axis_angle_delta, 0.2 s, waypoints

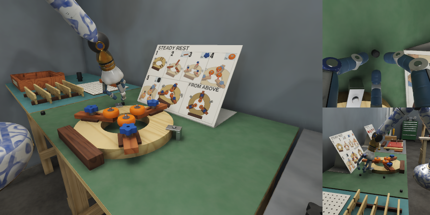R 591 131 50, 37 19 -91, 77 -61 19, 30, tips 0 -24 146, 20 12 146, -20 12 146. Base. Camera 191 -551 279, 65 67 -35, 71 -70 -1

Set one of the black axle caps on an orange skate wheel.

position: 0.4 0.1 -0.5; rotation: -0.14 -0.99 0.06 0.4; gripper: 3.1; thumb: 0.0 0.0 0.1; index: 0.1 0.0 0.1; middle: -0.1 0.0 0.1
base: 0.0 0.0 0.0
